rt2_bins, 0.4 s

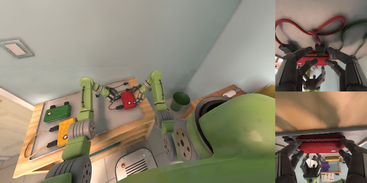R 532 -169 55, 5 64 -76, -100 8 0, 103, tips 18 -60 146, 18 59 146, -18 59 146, -18 -59 146. L 598 -23 51, -8 -60 -80, 99 -13 0, 39, tips 18 25 147, 18 -31 147, -18 -17 145, -18 18 145. Base. Head -22 52. Camera 105 -29 699, 57 -23 -79, -37 -93 0

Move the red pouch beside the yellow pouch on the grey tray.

0 128 128 128 128 128 128 47 128 128 128 128 128 128 128 128 128 128 128 128 128 129 152 128 128 128 171 128 128 128 128 132 128 128 126 128 128 129 128 128 128 128 128 128
